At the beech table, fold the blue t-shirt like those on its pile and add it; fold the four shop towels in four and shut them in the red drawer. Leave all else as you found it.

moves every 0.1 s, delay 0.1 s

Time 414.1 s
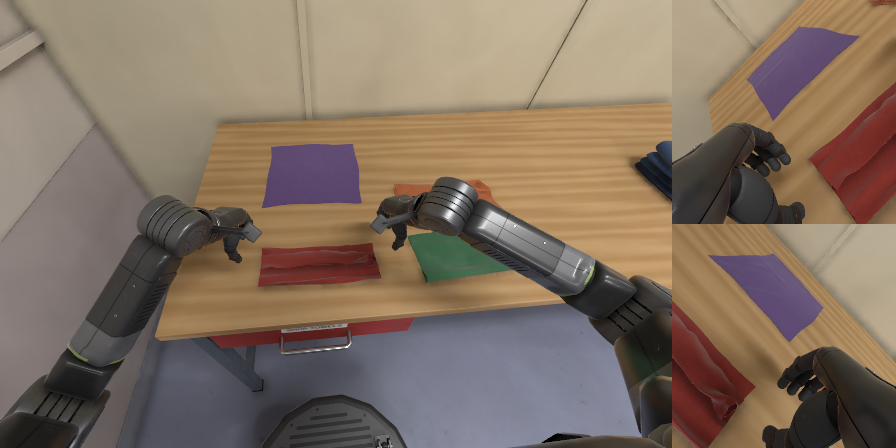C550 R531629349500600500469500595044t515517625i521577626m504577626r487576622l472579609e606596287 L448629340500600500490500401044t514483624i521424626m504423625r487423622l472421609e405617260 E494549

L500500499
hold
hold
L500499499
R498499498t500501500i500499500m500499500l500499500 L502499499t501499500m500501500r500501500l500501500
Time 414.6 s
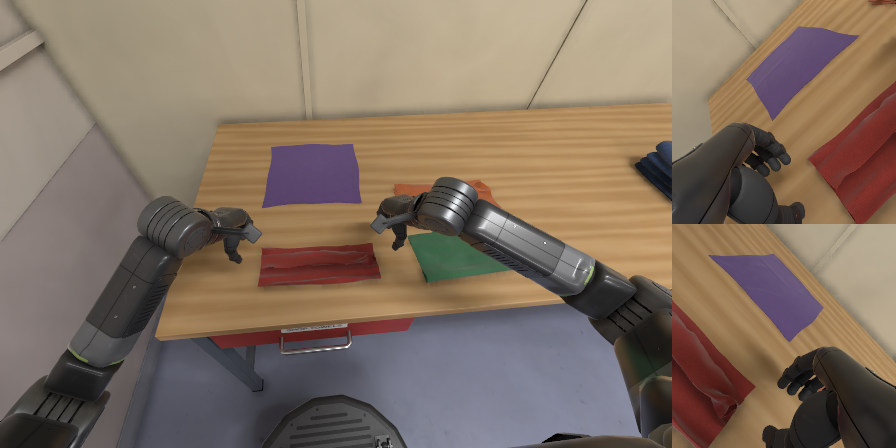C550 R531629349500600500469500595044t515517625i521577626m504577626r487576622l472579609e606596287 L448629340500600500490500401044t514483624i521424626m504423625r487423622l472421609e405617260 E494549

R495500495500501500500 L505500498500499499500
R490502491500503500500t500503500i500498500r500498500l500498500 L510502496500497499500t501498500i500501500r500503500l500502500
R486504487500505500500t500508499i500495499m500498499 L515504495500495500500t501492499i500505499m500502499
R483507484501506500500t500501500i500499500m500499500r500496500l500497500 L518507494500494501500t500496500i500504500m500504500r500504500l500503500
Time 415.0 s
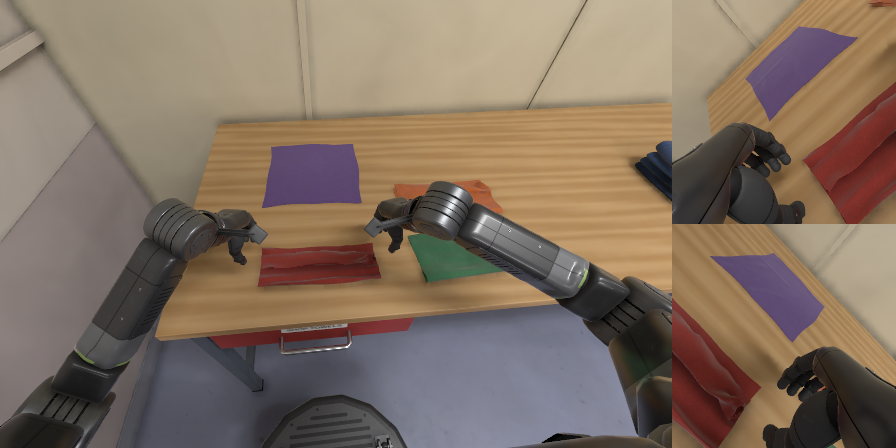C550 R528630346500600500471500596041t515519625i521575626m504576626r487575622l472577609e604597287 L451630339501600499493500400042t515482624i521424626m504424625r487425622l472423609e406618260 E494549

R483509484501506500500t500506499i500496499m500497499 L519509495501494500500t500495500i500503500m500502500
R485512487501507500500t500501500i500499500m500498500 L516512495501494500500t499501500r500503500l500501500
R487513491501507500500t500501500i500499500m500499500r500498500l500497500 L514514497501494500500t499500500l500503500
R489515494500505500500t500506499i500497500m500498500 L511516498500495501500t500493499i500504500m500502500
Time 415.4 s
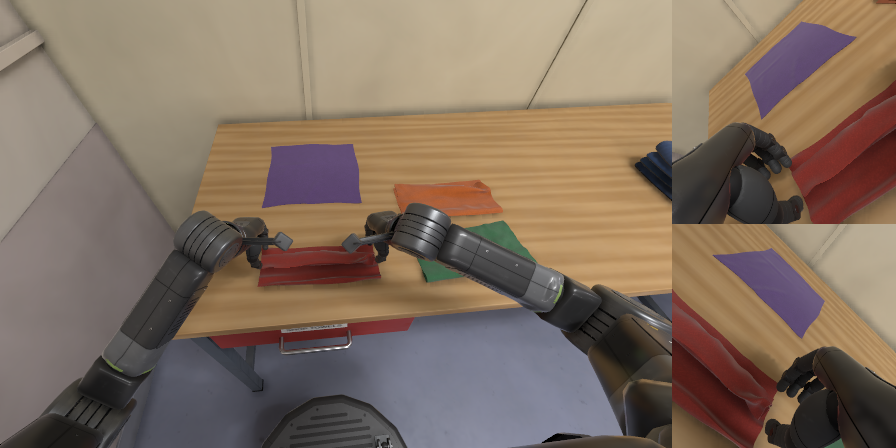C550 R522634341500600501481499598033t515524624i521572625m504573625r487572622l472575609e599602287 L458634337501600500501500400034t515477624i521428625m504427625r487428622l472425609e412621259 E494549

R491517497500503500500t500500501i500499500e493507499 L508517499500497500500t500499500i500502500l500501500
R494516499t500503500i500499500m500499500 L506516500t500497500i500502500m500501500l501501500
R496512499t501509498i500495499m500497499 L503512500t500503501i500499500m500502500
R498507499t500498500i500499500m500498500 L502507500
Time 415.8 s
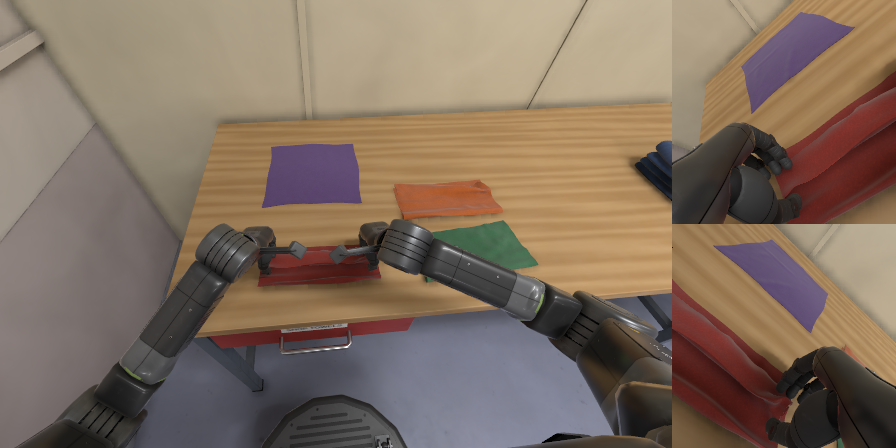C550 R519641340500600501484499599030t515526624i521570625m504572625r487571622l472573609e595606286 L462641337501600500505500400030t515474624i521431625m504428625r487429622l472427609e416623257 E494549

L500503499
hold
hold
Ri500501500
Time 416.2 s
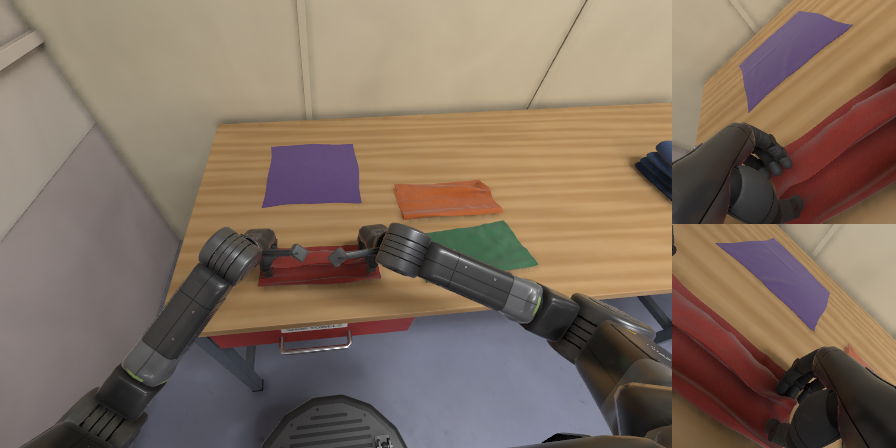C550 R518642340500600501484499599031t515524624i521569625m504570625r487571622l472573609e595607286 L462642337501600500505500400031t515476625i521430625m504430625r487429622l473428609e416624256 E494549

hold
hold
hold
L499499500
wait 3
L500500500501500501500
R500501500 L501501500501499501500
R500502500 L501502500501499501500
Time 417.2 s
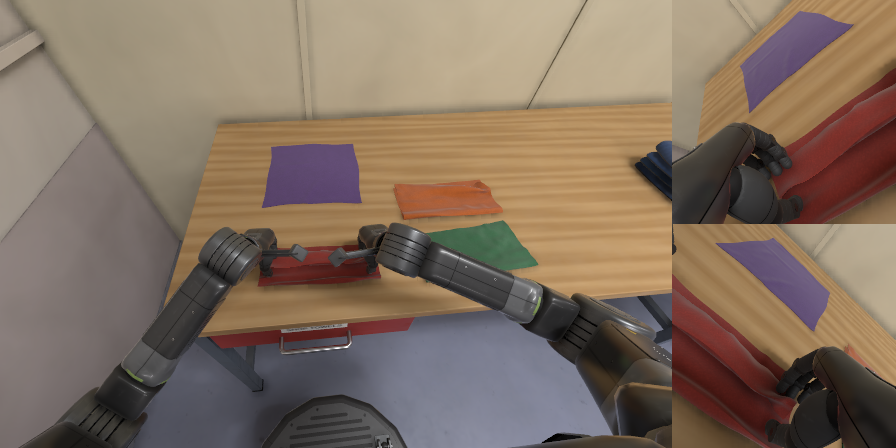C550 R518642340500600501484499599031t515524624i521570625m504570625r487571622l472573609e595607286 L462642338500600501505501400031t515476625i521430625m504430625r487429622l473428609e416624256 E494549

R500503499 L500502500
R499502499 L499502500
R499502499 L499502499
R499502499 L500502499
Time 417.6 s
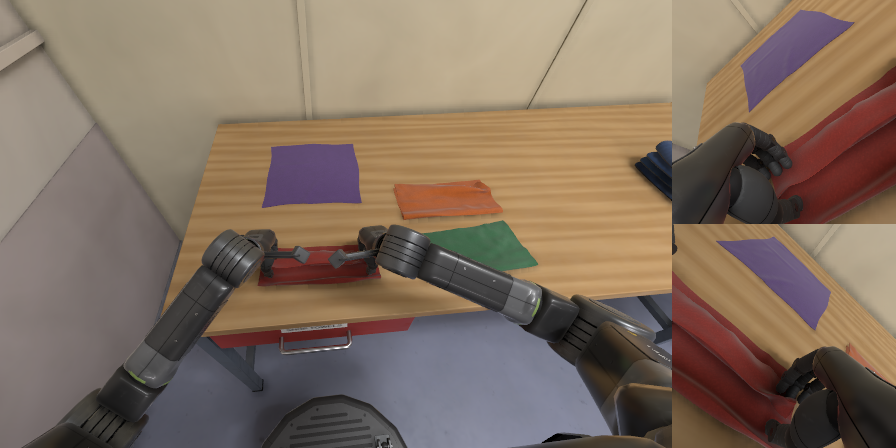C550 R518643340500600501484499599031t515524624i521570625m504570625r487571622l472573609e595607285 L462643338500600502506502400031t515476625i521430625m504430625r487429622l473428609e416624256 E494549

R500502499 L500502499
R500503500
Li500501500
Rm500501501
R500502499i500500501 Lm500499501
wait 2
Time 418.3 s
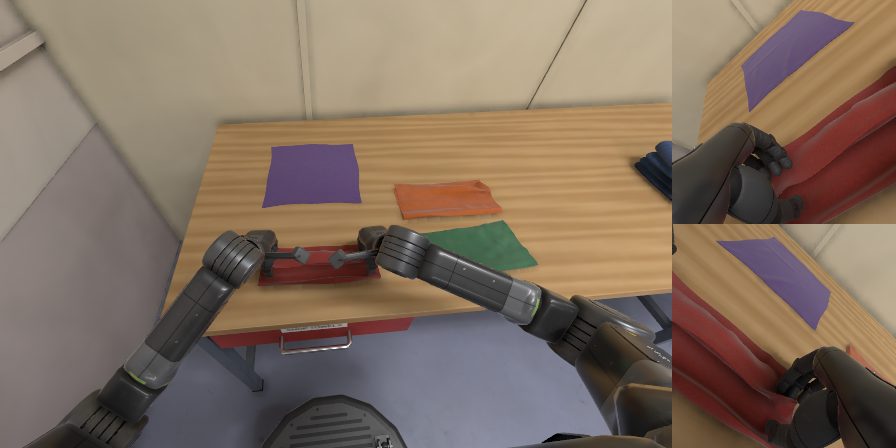C550 R518644340500600501484499599031t515524624i521570625m504569625r487571622l472573609e595607285 L462643338499600502506502400031t515476625i521430625m504430625r487429622l473428609e416624256 E494549

R500502500t500497500i501503500m499503501r500502500l500502500 L499502500t500503500i500499500m499498501r500499500l500498500
R500502501m499504501 L499502501i499498500m499497501
R499502502t500495500i501506500m500506501r500503500l500503500 L499502502t500505499i499496500m499495501r500498500l500497500
R499502502t501495500i500505500m500506501 Lt500505499
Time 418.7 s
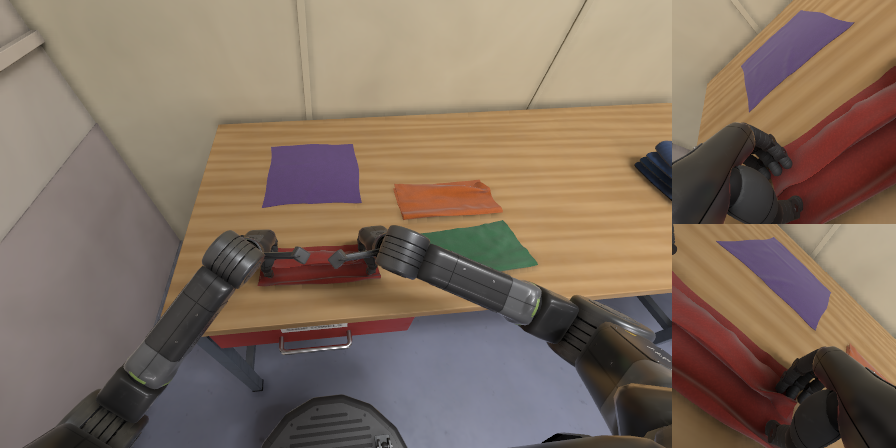C550 R518644340500600502484498599033t515523624i521571626m504570625r487572622l472574609e595607286 L462643338499600502506502400032t515477624i521430625m504430625r487428622l473426609e416624256 E494549

R499502502t501493501i500506500m500508501r500503500l500504500 L499502502t500506500i500496500m500493501r500497500l500497500
R500502502t501494500m500508500 L500502502t500505500m500493501
R500502503t501492500i500504499m500509500r500504500l501504500 L500501503t500506500i501495500m500491501r500497500l500497500
R500502503i499501500m500507500 Lt500505500m501492501
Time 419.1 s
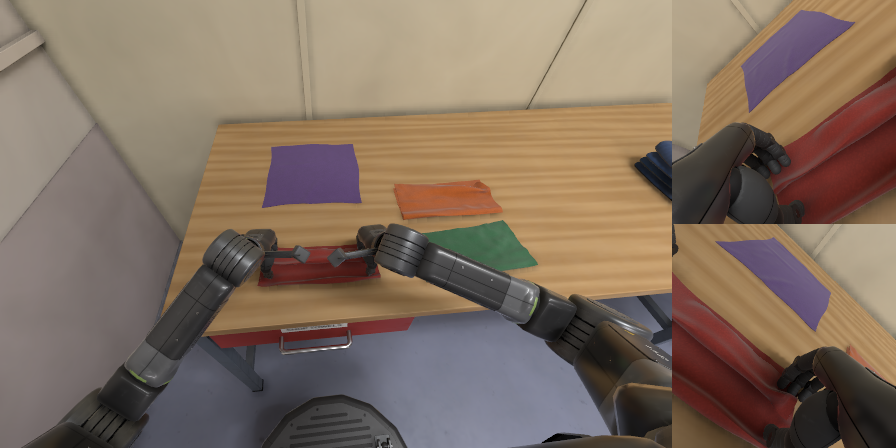C550 R518644341500600501484498599043t515519624i522577626m504576625r487575622l472578609e594607286 L462643339499600502506502400040t515482624i520426625m504426625r487426622l473423610e417624256 E494549

Rt500492500i499502500m500507500r500504500l500503500 L499502502t500506500i501495500m501492500r500497500l500497500
R499502501t500493500 L499502502t500504501
R499502502t500492500i500503500m501506500r500504500l500504500 L499502502t500505501i500495500m500493500r500497500l500497500
R500502503t500493500i500503500m501504501 L500502502
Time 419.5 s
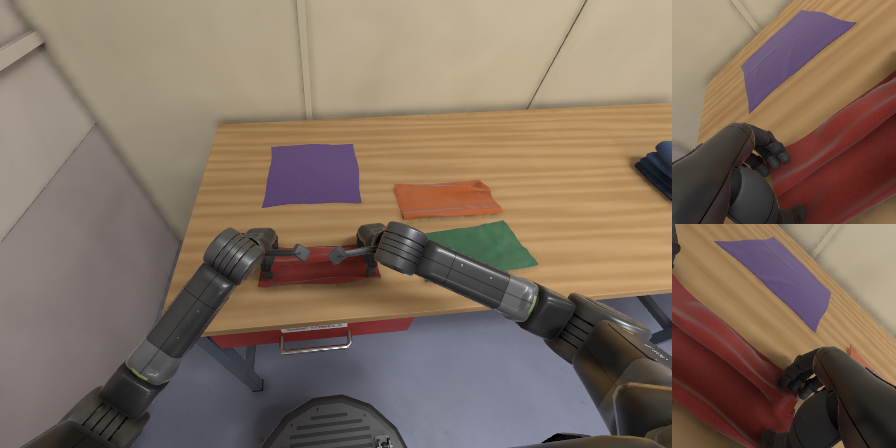C550 R518644342500600501484499599053t515513624i521579625m504583625r487579622l472581609e594607286 L462644340499600502506502400051t515486624i521421625m504419625r487423622l473420610e417624257 E494549

R500502502t501492500i501505500m501505501r500504500l500504500 L499502502t500505500i500495500m500496500r500497500l500497500
R500502502i501505500m500504501 L499502502i500497500
Rm500503501 Lt501500500i500499500m500497500r501500500l500500499
Ri500503500 Lt500492500i500505500m500501500r500502500l500503500
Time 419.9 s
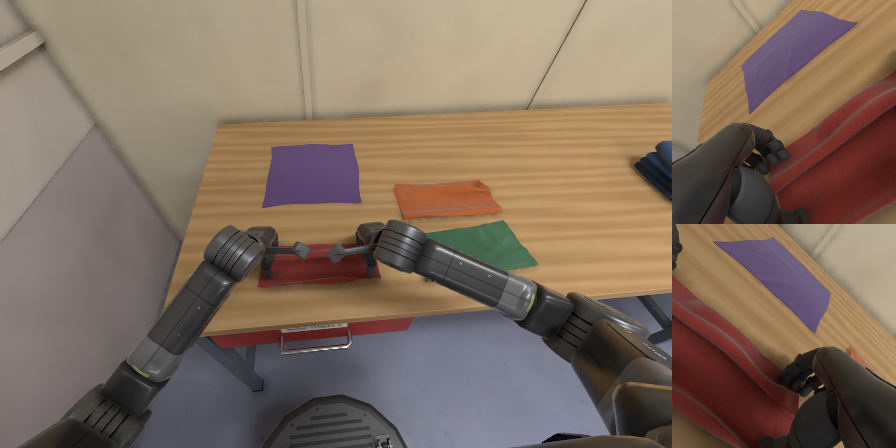C550 R518644343500600501484499599063t515507624i521583625m505585625r487583622l472586609e593607287 L461643340499600502506502400058t515489624i521416625m504415625r487420622l473417610e417624258 E494549

R500502501t500505500i499498500m500501500r500496500l500495500 Lt501484499i499509500m500504500
Rt500513500i499493500m500498500r500495500 Lt501477497i499512499m500507500
Rt500521499i499490500m500496500 Lt501482497m500506500r500503500l500502500
Rt501520498i500490499m500495499r500497500l500498500 Lt500492499i500506500m500506500r500506500l500505500
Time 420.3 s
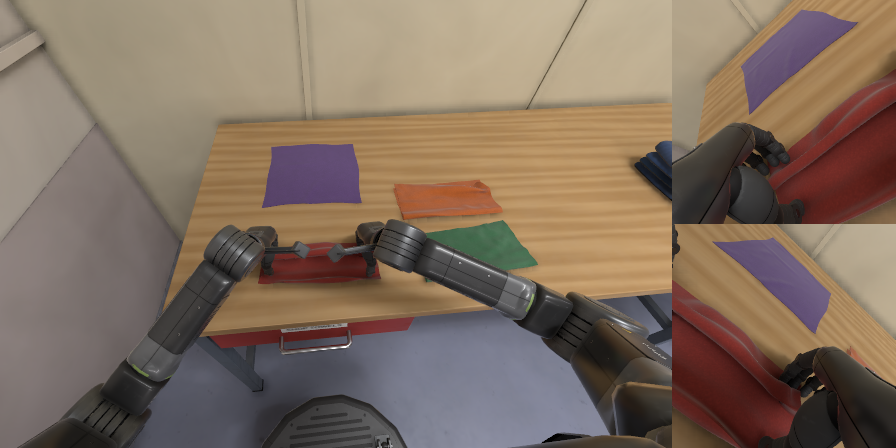C550 R518644343500600501484499599060t515509624i521583625m504585625r487581622l472582609e593607287 L461643341499600502506502400041t516476623i521424625m504418625r487421622l473420610e417624258 E494549

Rt500512499m500494500r500496500l500496500 Lt500501501m500505500r500507500l500507500
Rt500504500i500495500m500494500r500493500l500493500 Lt499504501r500506499l500506500
Rt499498501r500493500l500493500 Lt500504501m500503500r500505499l500505500
Ri500497500m500496500r500494500l500495500 Li500502500
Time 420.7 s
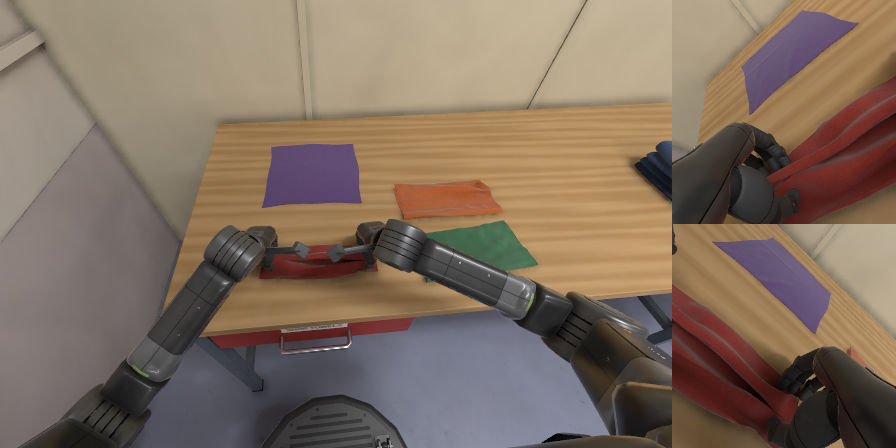C550 R518644344500600501484498599035t516526623i521574625m505578625r487576622l472577609e593607287 L461644341500600502506502400028t516470623i521429625m504424625r487428622l472426610e417624257 E494549

Rr500496500l500496500 Lt500502501i500501500l500502500
Rm499498501r500497500 Lt500502501r500501500
Rt500497500 Lt500502501l500501500
Rt500497501l500499500 Lr500501500l500501500
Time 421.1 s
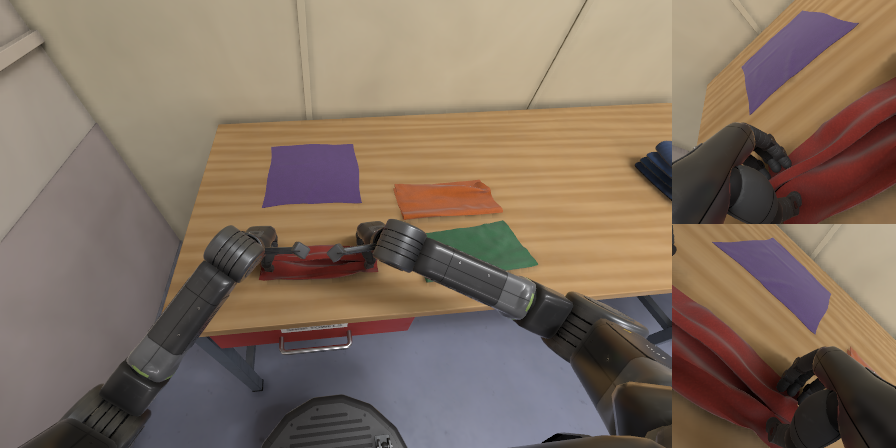C550 R517644344500600502484498599033t516525623i521572625m504575625r487569622l472571609e593607287 L461643341500600502506502400030t516472624i521429625m504426625r487432621l472429610e417624257 E494549

Rm500499500r500499500 Lm500501500r500501500l500502500
hold
Rt500498500l501499500 L500501499t499503500
R501498498t500496500i500502500m500501500r500503500l500502500 L500498499t499505500i500499500m499499500r500498501l500497500
R501493498m500500501r500505500l500504500 L500493498m499501500r500496501l500496500
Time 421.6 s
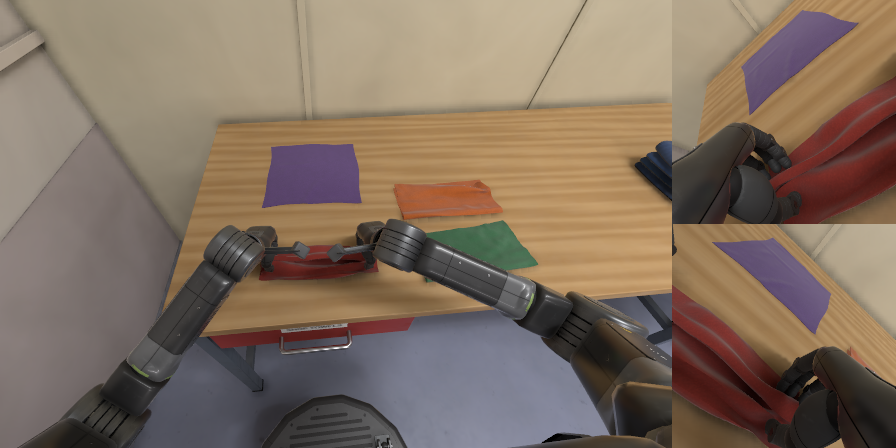C550 R517644344500600501484499599033t516524624i521571625m504574625r487568622l472570609e593607287 L461643341500600502506502400030t516472624i521429625m505426625r487432621l472431610e417624257 E494549

R501485498t500491501i500508501m500506501r500512500l500511500 L499485498t500510500i500493500m500495500r500489500l500489500
R502479498t500496501i500503501m500501500r500506500l500507500 L499480498t500505500i500497500m500500501r500494500l500494500
R504478499500497500500t500494500i500506500m500504499r500507500l500507500 L496479498500503500500t500507500i500495500m500496500r500494500l500493500
R507481502500494500500t500499500i500501500m500500499r500501500l500501500 L493481498499506500500t500502500i500499500m500499500r500499500l500498500
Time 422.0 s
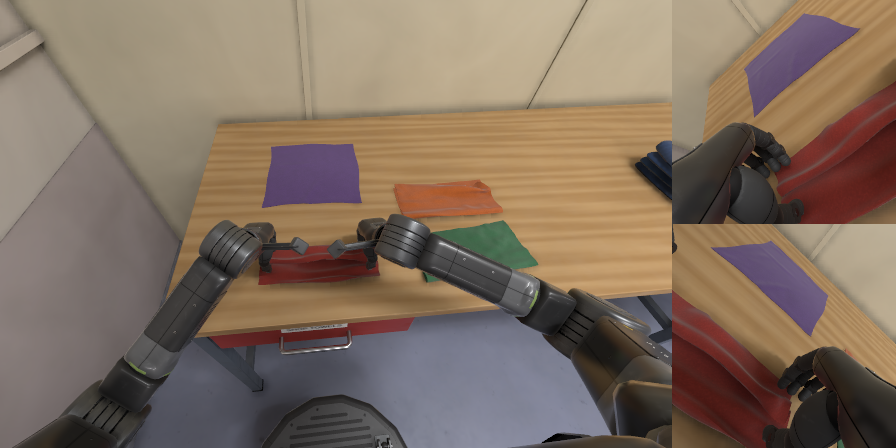C550 R518639343500600501484499599046t515517625i521577626m504578626r487577622l472579610e594606287 L461639340500600502506502400042t515481624i521424625m504423625r487424622l472422610e417623259 E494549

R511483505499492500500m500501500 L487483500499508500500m500499500
R516484507499491500500t500502500i500498500m500498500r500498500 L483484500499509499500t500499500i500501500m500501500r500501500
R520486510500492500500t500506499m500499500l500498500 L479487500499509499500t501495500i500502500m500501500l500501499
R522489511500492500500t500502500i500498500m500499500r500498500l500500499 L478489500499508500500t500499500m500501500l500500499
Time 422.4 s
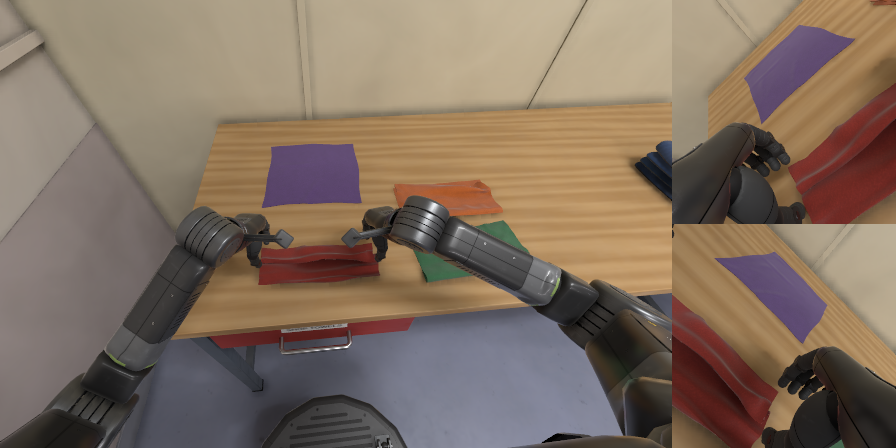C550 R522632344500600500474500597047t515516624i521578626m504578625r487578622l472580610e599601288 L457632340500600501496501400045t515483624i521423625m504423625r487423622l472420610e412620260 E494549

R519493509499494500500t500503500i500498500l500498500 L481493501499506500500t500497500m500501500l500501500
R514495507499496500500t500507499i500495499m500498499 L486495501500504500500t500501500
Rt500501500i500499500m500500501 L492498500
R502499501t500498500m500499500 L496499500500501500500
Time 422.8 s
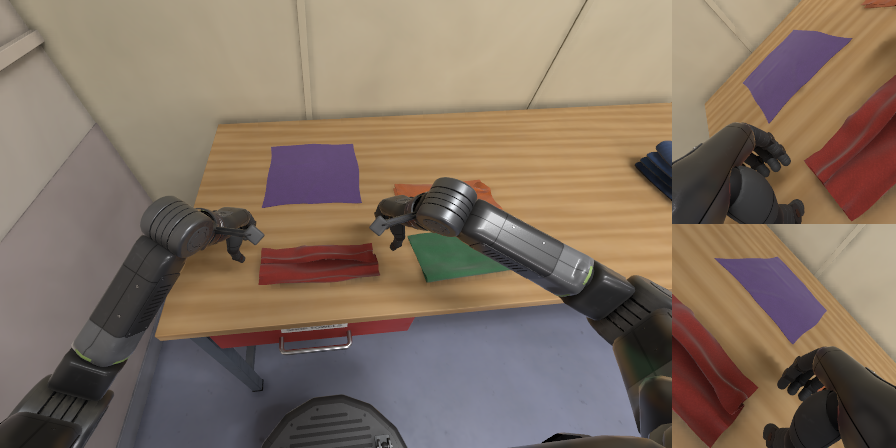C550 R530629348500600499466500594040t515521624i521575625m504577625r487576622l472578609e606596287 L449629340500600500487500401041t515480624i521425625m504424625r487424622l472421609e405617260 E494549

hold
Rm500499500
R500499499
Rm500499500r500499500 L501499499t500499500i500501500r500501500l500501500
L503500500500501500500t500495500i500503500m500501500
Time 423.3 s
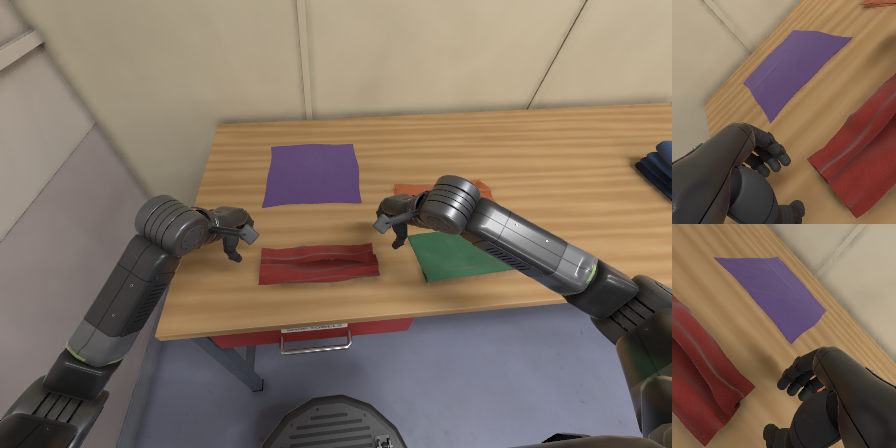C550 R530629349500600499466500594041t515519624i521575625m504576625r487576622l472578610e606595287 L448629340500600500486500401042t515481624i521425625m504424625r487424622l472422609e405617260 E494549

R499500498501500501500t500501500i500499500r500498500l500498500 L505500502500504499500t500500501i501500500m500500501r500502500l500502500
R497500496502501501500t500506500i500496500m500499500 L509499504501506499500t500495500i500503500m500502500
R495500493504501501500t500503500i500497500m500497500r500497500l500497500 L513499506502508499500t500500501i500501500r500502500
R493499491505502501500t500505500i500497500m500498500 L518499506502510499500t500497500r500502500l500502500
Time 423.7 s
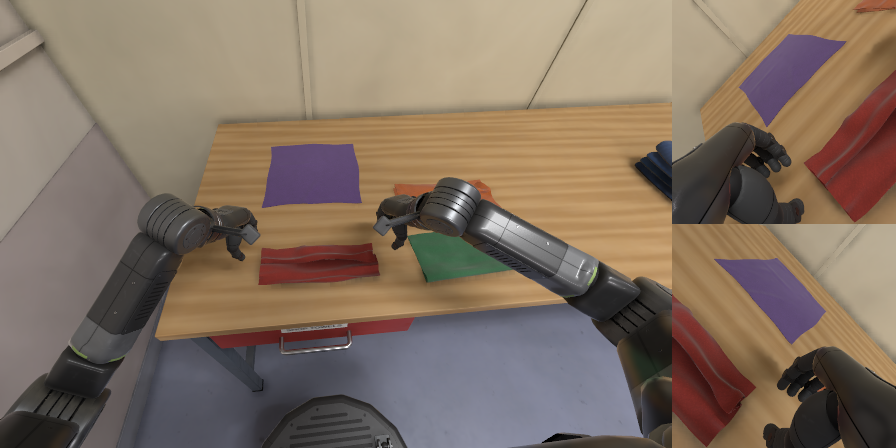C550 R530629348499600501466499594039t515520624i521574625m504575625r487575622l472576610e606596286 L450629341501600500481500402039t515479624i521427625m504425626r487425622l472423609e405617260 E494549

R492500490506502502500t499500500r500498500l501500500 L521500507502513499500t500492498i500504499m500503499r500505500l500505500
R489500489507502502500t500499500r500497500l500497500 L524500508503515498500t500498500i500503500m500504500r500504500l500503500
R487500488507502502500t500505499i500496499m500498500r500494500l500494500 L526501509503516498500t500497500i500504500m500504500r500505500l500505500
R485500489507502502500t500501500i500498500m500499500r500498500l500500499e495509496 L526501508503517498500i500503501m500504501
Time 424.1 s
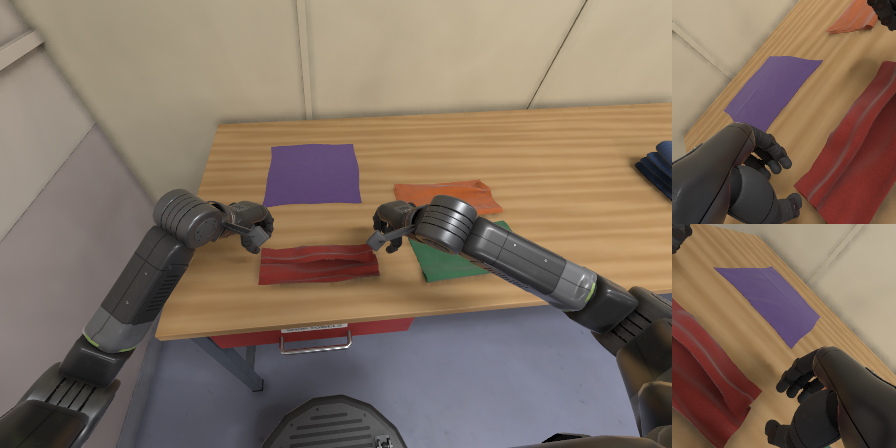C550 R527629345497600509469491595034t515523624i521571625m504573625r487572622l472575610e606599283 L459629344502600503465503406029t515473624i521431625m504428625r487430622l472427609e407616264 E494549

R484500490507502502500t500503500i500495500m500495500r500494500l500497500 L524502507503517498500t500497500i500504500m500504500r500505500l501505500
R483501490508502502500t500502500l500495500 L523502506503516498500t500497500i500504500m500505500l501504500
R482501490508503502500t500503500i500495500m500491500r500494500l500495500 L522502506503516498500t500496500i500505500m500505500r500505500l500506500
R480502491508502502500t500503500i500495500m500495500l500495500 L522502505503517498500t500496500i500504500m500505500
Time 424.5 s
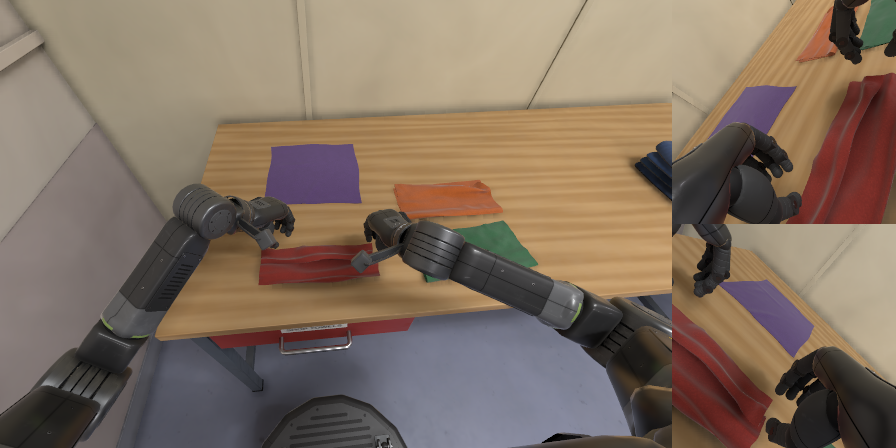C550 R521630341495598519472480594027t515526624i521566625m504569625r487566622l472570609e603603282 L469630348506600505444508417023t515472624i521435625m504433625r487435622l473432610e410615268 E494549

R480502492507502502500t500507500i500495500m500495500r500495500l500494500 L521502504503517498500t500496500i500505500m500505500r500505500l500505500
R479502493507502502500t500503500i500495500m500495500 L520503502503517498500t500496500i500504500m500505500
R478503494507503502500t500503500i500495500r500496500l501495500 L519504502503516498500t500496500i500504500m500505500r500504500l500504500
R475505494508503502500t500503500m500495500 L519505501502516498500t500499500i500501500m500501500
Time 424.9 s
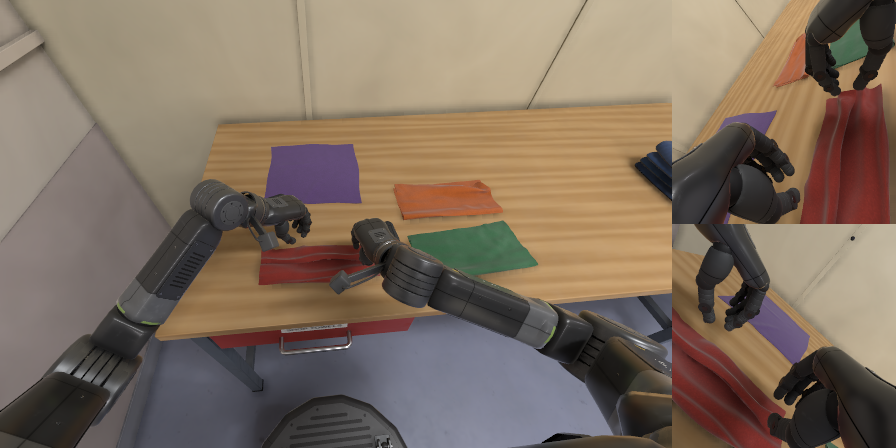C550 R512631339492595530476470592015t515532624i521560625m504562625r487560622l472562609e596610280 L478632350509599508426512433012t515467624i521440625m504440625r487440622l472438610e413614272 E494549

R473507493508503502500i500496500m500496500r500497500l500497500e476517497 L518506500501516498500t500494498i500504499m500502499r500503500l500503500
R471509493507502502500t500503500 L517509499501515498500t500499500i500502500m500502500
R472512494507502501500t500503500i500495500m500495500r500494500l500495500 L515512499501514498500t500497500i500505500m500505500r500506500l500506500
R475513495506502501500t500504500i500495500m500495500r500494500l500494500 L513512499501513498500r500506500
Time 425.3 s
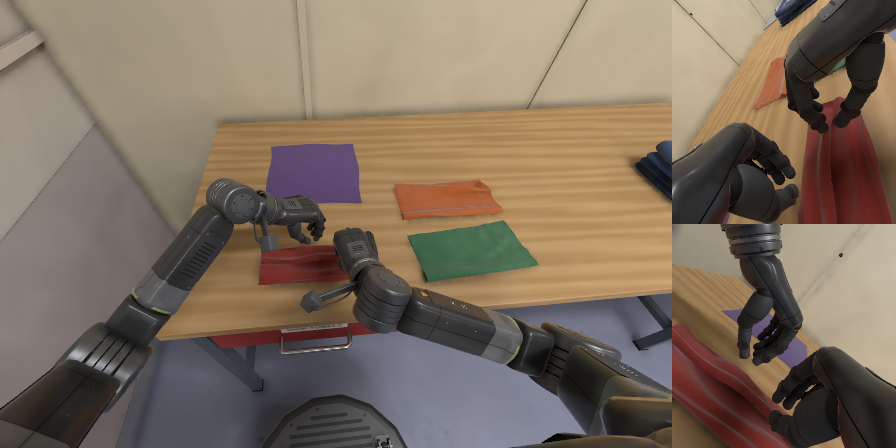C550 R502633337491591540480459589007t515534624i521556626m504556625r487557622l472559609e587617278 L486635350514599507414515452004t515463623i521444625m504443625r487443622l472442610e416612276 E494549

R481512497505502501500m500495500 L509511499501510499500t500497500i500505500m500505500
R487512499t499504501 L506511499500506499500t500496500m500504500
R492510500t499504501 L504510499
R496507500t500505500 L502508499500500500500t500496500i500503499m500503500r500502500l500502500
